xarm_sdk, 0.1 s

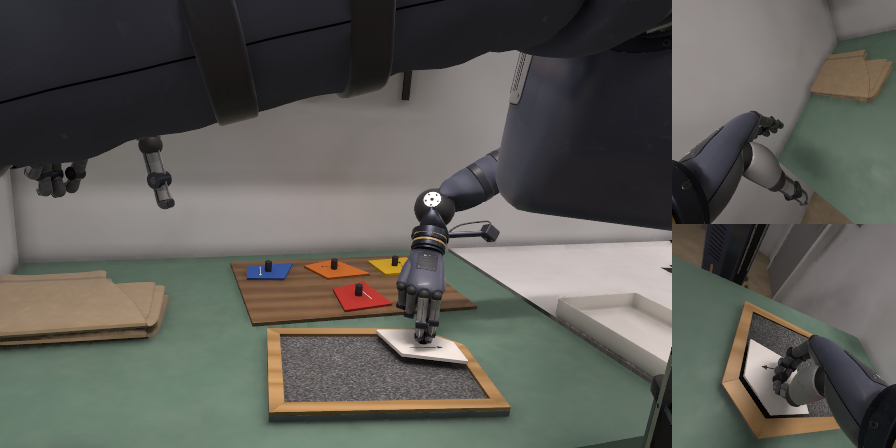R 207 -315 50, 2 6 -100, -7 100 6, 8, tips 15 35 124, 24 57 125, 6 58 125, -10 43 56, -22 42 50. L 503 76 329, 0 0 -100, -100 0 0, 96, tips 15 12 123, 21 -106 124, 4 -106 125, -13 -107 122, -28 -104 102. Base. Camera 143 520 456, 26 -93 -27, -96 -29 7
right.set_servo_cartesian([207.0, -315.3, 50.4, 176.8, 1.4, -175.9])
right.set_gripper_position(69)
right.move_thumb(15.2, 34.6, 124.1)
right.move_index(23.7, 57.1, 124.9)
right.move_middle(6.3, 57.5, 125.4)
right.move_ring(-9.8, 43.2, 55.6)
right.move_little(-21.9, 42.0, 50.5)
left.set_servo_cartesian([503.4, 76.0, 329.5, 180.0, 0.0, -90.0])
left.set_gripper_position(850)
left.move_thumb(15.1, 12.0, 123.1)
left.move_index(21.1, -105.7, 124.2)
left.move_middle(4.0, -106.2, 125.3)
left.move_ring(-12.5, -106.9, 121.6)
left.move_little(-28.1, -104.4, 102.2)
base.move(0.0, 0.0, 0.0)

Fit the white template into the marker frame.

right.set_servo_cartesian([207.1, -315.8, 45.2, 178.2, 1.3, -176.9])
right.set_gripper_position(0)
right.move_thumb(16.3, 45.5, 120.3)
right.move_index(22.6, 51.8, 123.0)
right.move_middle(5.4, 51.0, 121.9)
right.move_ring(-9.9, 43.5, 55.4)
right.move_little(-21.2, 41.1, 50.9)
left.set_servo_cartesian([503.5, 75.9, 329.4, 180.0, 0.0, -90.0])
